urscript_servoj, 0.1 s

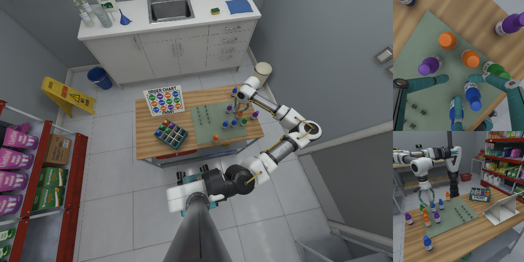R joints 111 76 -112 111 93 -85 -150, 501 -458 946, 0 0 -100, -100 -7 0, 42, tips 0 -28 200, 23 14 200, -24 13 199. Torso joints 354. Base. Camera 62 -24 1854, 36 -8 -93, -24 -97 0
servoj([1.9338, 1.3258, -1.9551, 1.9332, 1.6176, -1.4834, -2.6223])
rq_move(194)
set_thumb([0.000, -0.028, 0.200])
set_index([0.023, 0.014, 0.200])
set_middle([-0.024, 0.013, 0.199])
set_torso([0.354])
set_base([0.000, 0.000, 0.0000])

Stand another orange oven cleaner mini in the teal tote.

servoj([1.9520, 1.3538, -1.9913, 1.8446, 1.6122, -1.4740, -2.7382])
rq_move(195)
set_middle([-0.024, 0.014, 0.199])
set_base([0.000, 0.000, 0.0001])
